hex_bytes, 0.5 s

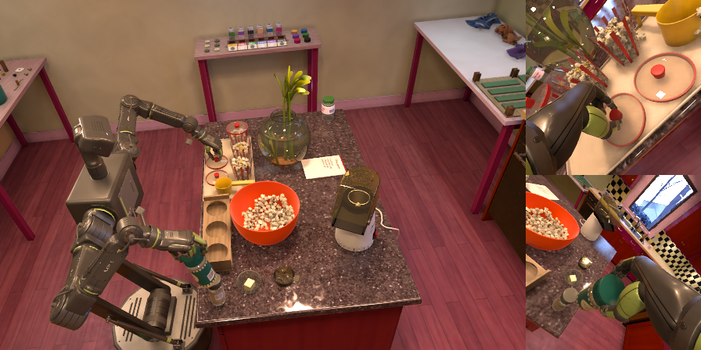R -293 1016 788, 21 98 0, 95 -20 25, 57, tips 15 10 124, 24 82 126, 6 82 126, -10 43 56, -22 41 51. L -333 1320 1629, 0 100 1, -99 0 16, 7, tips 14 -32 124, 16 -64 125, 7 -44 71, -10 -40 63, -21 -39 56. Base. Camera 2267, -5 66 75, 100 7 0

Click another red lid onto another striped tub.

80080080080080080091B8008008008008008008008008008008008008008008007FA7FA7CE800800800FFF7F18C187E7DD74D87E8017FF7CE8038077CE7FE8037DE800800800
